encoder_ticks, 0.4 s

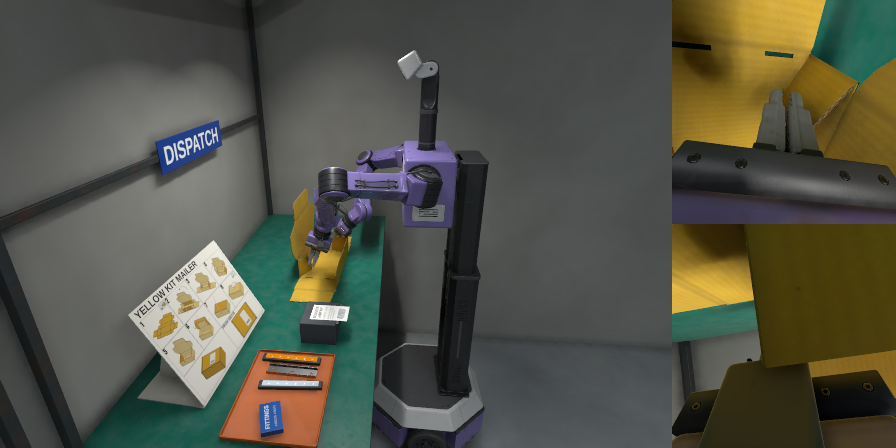R joints 76 42 61 126 -147 -94 -41, 455 -122 63, 77 -1 -64, 2 100 0, 2. L joints 103 24 48 109 -99 -60 21, 479 83 54, 34 -1 -94, 94 -4 34, 7. Torso joints 797. Base. Camera 162 1462 797, 14 -91 -38, -99 -14 -3
2908,2527,2742,3480,379,974,1585,2,3219,2317,2599,3293,921,1368,2285,7,797,0,0,2048

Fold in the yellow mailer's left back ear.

2907,2522,2732,3463,365,1003,1575,0,3326,2480,2586,3394,1193,1313,2013,9,796,0,0,2048
